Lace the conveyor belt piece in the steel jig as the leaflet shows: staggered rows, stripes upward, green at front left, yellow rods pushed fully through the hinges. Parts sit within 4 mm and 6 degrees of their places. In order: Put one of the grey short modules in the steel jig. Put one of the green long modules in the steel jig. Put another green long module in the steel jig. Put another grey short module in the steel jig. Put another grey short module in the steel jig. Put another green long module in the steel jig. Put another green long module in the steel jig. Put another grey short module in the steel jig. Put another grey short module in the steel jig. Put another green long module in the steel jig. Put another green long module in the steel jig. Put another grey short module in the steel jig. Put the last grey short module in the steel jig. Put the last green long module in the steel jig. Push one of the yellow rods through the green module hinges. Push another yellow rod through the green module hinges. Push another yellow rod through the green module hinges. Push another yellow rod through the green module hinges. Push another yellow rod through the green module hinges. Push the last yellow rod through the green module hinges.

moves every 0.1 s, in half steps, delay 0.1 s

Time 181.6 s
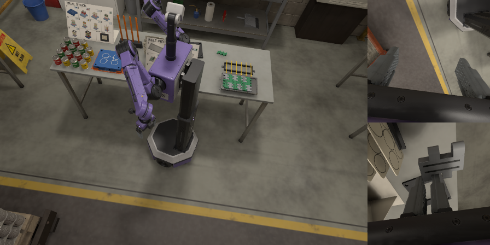C560 R476826693521598495523500597013e461751618 L454803410500600500567500574094e427726491

B559496427
B554496433
B548497442
B539498452
L506500494 B529499465
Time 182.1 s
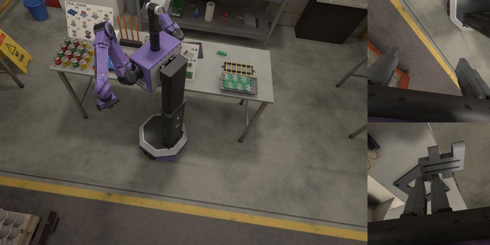C560 R494826709520598490545500589013e462751635 L407803438500600500582500557094e403726519

R501496494 B518499478
L506500491 B508499490
R499496496 B501499493
L505500494 B499499486
B499499473
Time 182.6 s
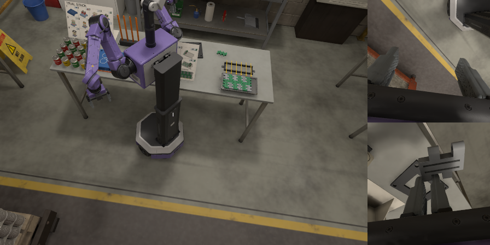C560 R500826713519598489551500586013e463751642 L394803449500600500586500551094e396726530

R503502500 B500499462
B500499453
R504502502 B500499446
L500500500 B500499439
B500499432
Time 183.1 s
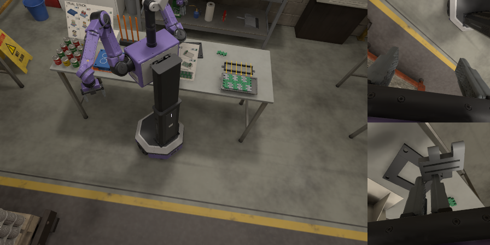C560 R524826707517598486563500578013e478751642 L383803461500600500592500538094e396726541

R503498497 B500499426
L499500502 B499499422
B499499419
B500499416
B500499416
